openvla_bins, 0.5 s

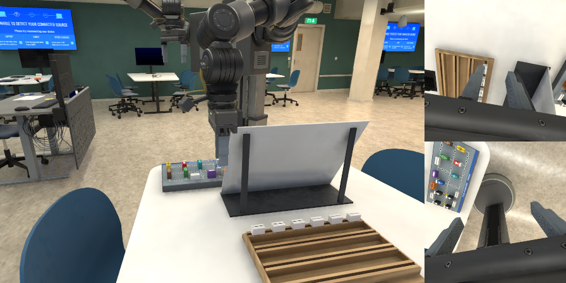R -164 -351 1110, 0 95 32, -75 -21 63, 110. L 22 37 614, 1 95 32, -15 -31 94, 36. Base. Camera 479, 0 -95 -32

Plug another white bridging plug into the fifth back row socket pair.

128 128 128 128 128 128 255 186 197 144 128 122 126 83 128 128 128
